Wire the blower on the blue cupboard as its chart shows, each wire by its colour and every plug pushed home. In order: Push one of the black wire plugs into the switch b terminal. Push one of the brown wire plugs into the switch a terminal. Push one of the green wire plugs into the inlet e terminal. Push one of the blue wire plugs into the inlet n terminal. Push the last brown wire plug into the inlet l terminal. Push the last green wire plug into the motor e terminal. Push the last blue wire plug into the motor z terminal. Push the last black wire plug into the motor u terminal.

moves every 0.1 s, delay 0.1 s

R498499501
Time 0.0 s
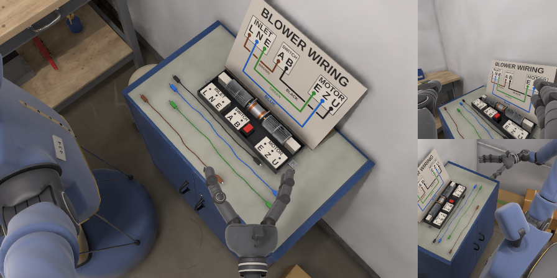C570 R527712302502507600599514497152t500408677i515590678m485590678e469611202

hold
hold
R499498500
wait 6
B498500501
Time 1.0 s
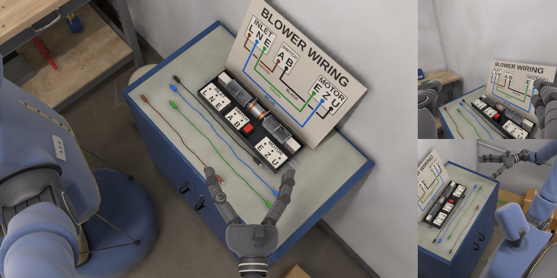C570 R527712302502507600599514497152t500408677i515590678m485590678e469611202

B491501504
B482502509
B472502514
B463502518
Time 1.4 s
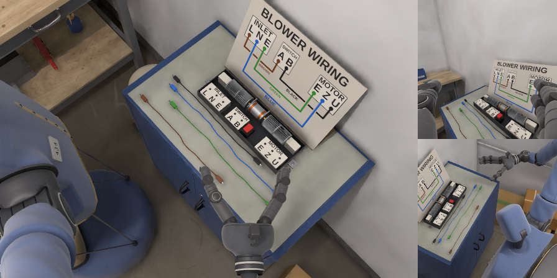C570 R524712303500507600599514499152t500408677i515590678m485590678e467611202

B454503522
B447504525
B441504528
B436504531
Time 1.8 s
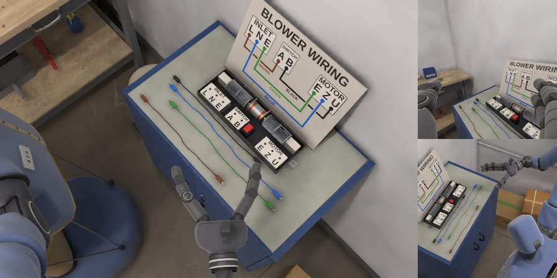C570 R506712305494507600599514505152t500408677i515590678m485590678e457611201

R498499500 B433504532
B430504534
B427504535
B427504535
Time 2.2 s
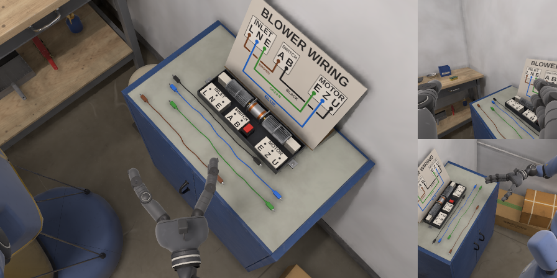C570 R482712306484507598598514515152t500408677i515590678m485590678e444611197

B427504534
B431504533
B436504531
B440504529
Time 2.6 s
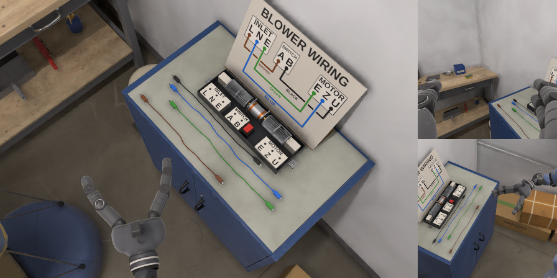C570 R456712303475507596596513524152t500408677i515590678m485590678e429612192

B445503526
B452503523
B461503519
B470502514
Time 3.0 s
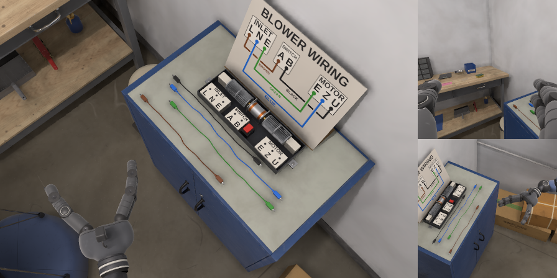C570 R438712301468507594594513531152t500408677i515590678m485590678e419612187

B478501510
B488501506
hold
hold
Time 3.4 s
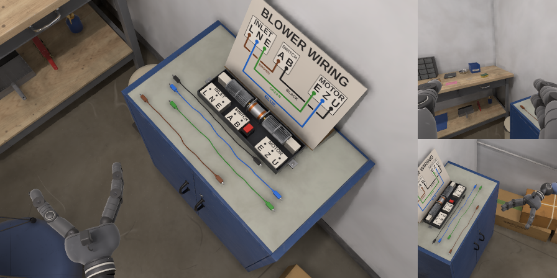C570 R431712299465507594593513534152t500408677i515590678m485590678e414612185

hold
hold
hold
hold
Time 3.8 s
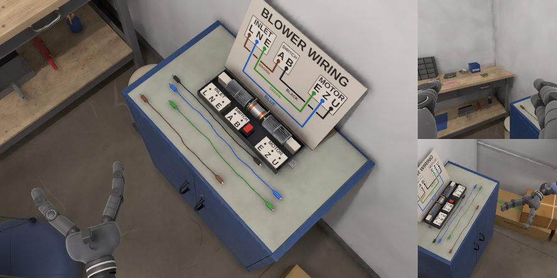C570 R432712300465507594593514534152t500408677i515590678m485590678e414612185

R498497500
R499493501e504498498
R499488500e504492498
R498483500e504487498
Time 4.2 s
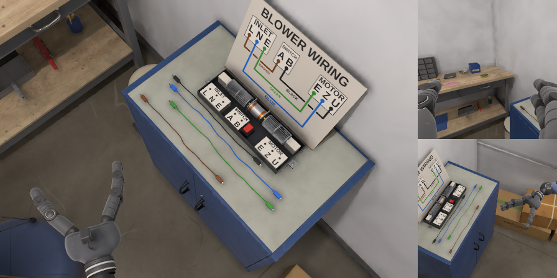C570 R432711300465507594593514534152t500408677i515590678m485590678e414611185

R497480500e503485497
R498475500e501482497
R498473500e500480496
R498473500e500480496
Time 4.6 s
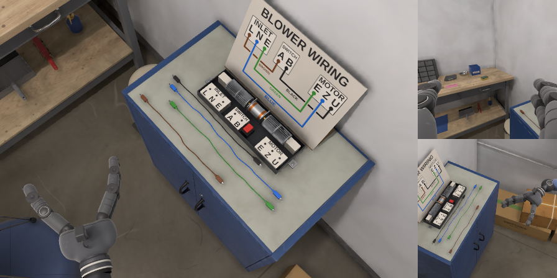C570 R432702300465507594593513534152t500408677i515590678m485590678e413603185

R498475500e502481497
R499477499e504482498
R499478500e505482498
R498477500e504482498
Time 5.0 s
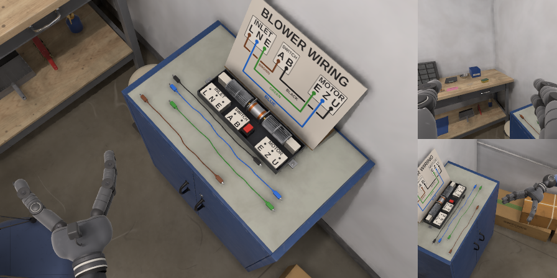C570 R432692300465507594593514534152t500408677i515590678m485590678e412593185

R498476500e503482497
R498477500e503482497
R498477500e503482497
R498478500e504483498
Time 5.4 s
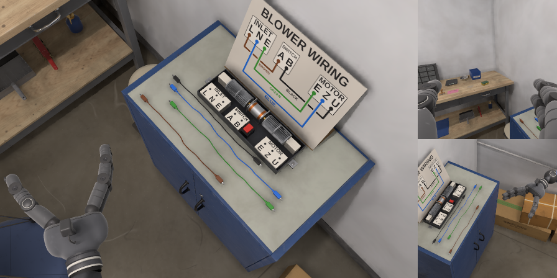C570 R432683300465507594593513534152t500408677i515590678m485590678e412584185

R498476500e503482497
R498477500e504482497
R498476499e503481497
R498478499e504482498
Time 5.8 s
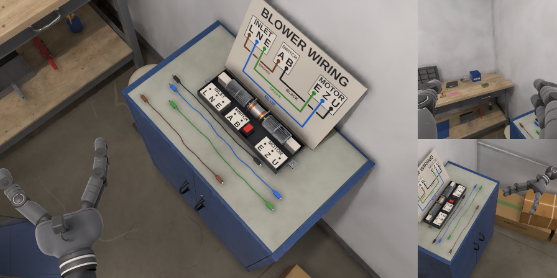C570 R432674300465507594593514534152t500408677i515590678m485590678e412575185

R498477500e503483498
R498478500e504484497
R498477500e504483497
R498477500e504482498
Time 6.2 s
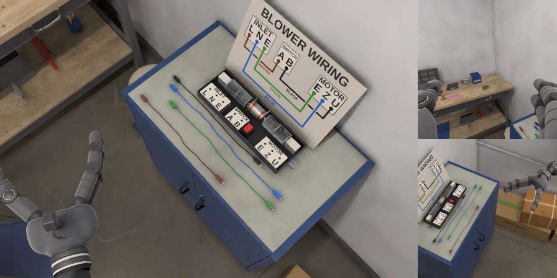C570 R432665300465507594593514534152t500408677i515590678m485590678e412566185

R498476500e503482498
R498477500e503483497
R498478500e504483497
R498478500e504483497
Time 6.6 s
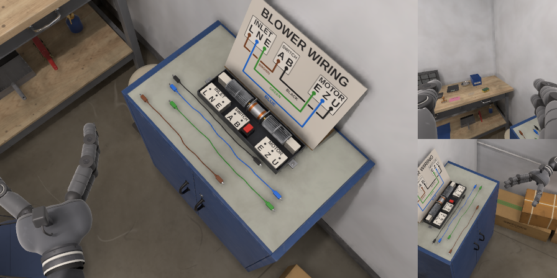C570 R432656300465507594593514534152t500408677i515590678m485590678e412557185

R498478500e504483497
R498478500e504483497
R497479500e505484498
R498482500e507485499
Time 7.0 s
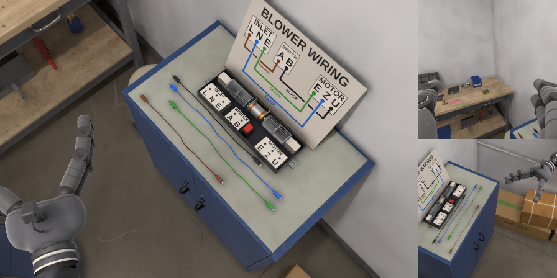C570 R432647300465507594593514534152t500408677i515590678m485590678e413548185

R498487500e508490499
R498492500e506496498
hold
hold
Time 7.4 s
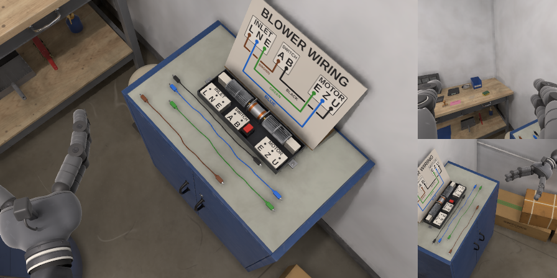C570 R432643300465507594593514534152t500408677i515590678m485590678e414542185

R506503496t500502500i500498500m500498500e505514481
R513507493t500511500i500489500m500489500e508524469
R511505493t500512500i500488500m500488500e508521475
Rt500511499i500489499m500489499e504509490
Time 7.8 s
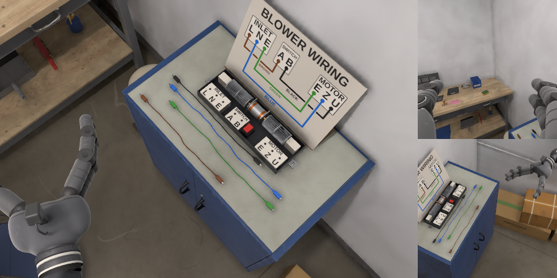C570 R436645298465506593593514534146t500415677i515583679m485583679e415546179

Rt500508499i500490499m500490499
R496498502t500506500i500489500m500489500
Rt500506500i500488500m500488500
Rt500506500i500488500m500488500
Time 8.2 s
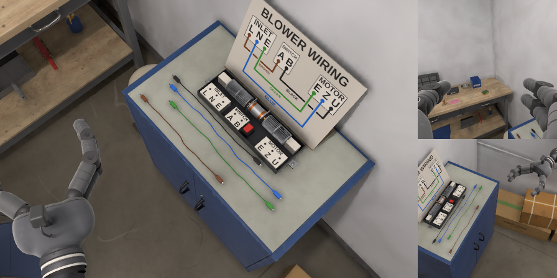C570 R436646298465507593593514534122t500425677i515570678m485570678e415548178

R498498498t500507500i500488500m500488500
R497497498t500508500i500488500m500488500
Rt500508500i500488500m500488500
Rt500509500i500488498m500488498
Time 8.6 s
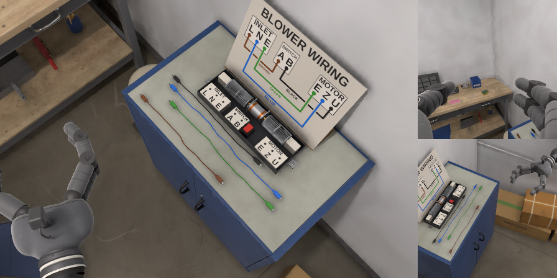C570 R436645297465507594593514534099t500434677i515556678m485556678e415547177

Rt500509500i500488493m500488493
Rt500510500i500488488m500488488
Rt500510500i500487484m500487484
Rt500510499i500489488m500489488
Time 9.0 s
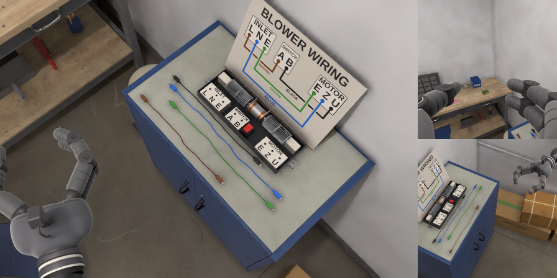C570 R436645298465507594593514534072t500445677i515540669m485540669e415547177

Rt500512492i500489494m500489494
R499499499500501501500t500512486i500490498m500490498
R501500499t500512484i500489500m500489500
R503501498499501502500t500511489i500495500m500495500e503508491
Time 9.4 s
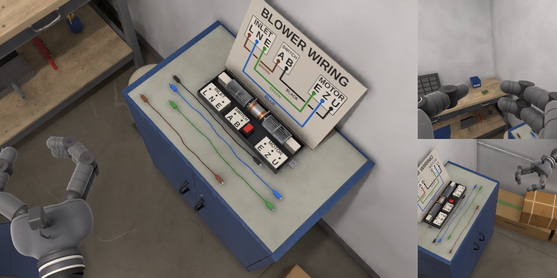C570 R436645297466506594593514533044t500460667i515526660m485526660e415547177

R504502497498502502500t500509494i500496500m500496500e502509489
R505502496498503503500t500507498e501510487
R506503496498503503500t500505500e502511487
R507505496498503504500t500505500e503513486
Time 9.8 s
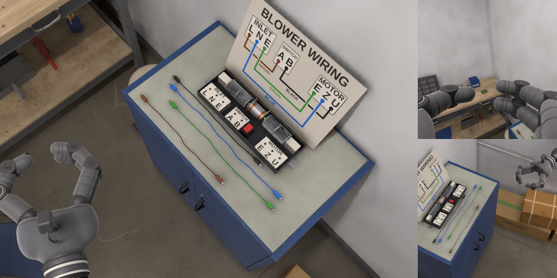C570 R439647296468507595594519530028t500471658i515521660m485521660e415549174

R509506496498504505500t500503500e503514484
R510507495498505506500t500503499i500498499m500498499e503515483
R511508494498505506500t500504500i500499500m500499500e502515482
R512509494497505507500t500502499i500498499m500498499e502516481
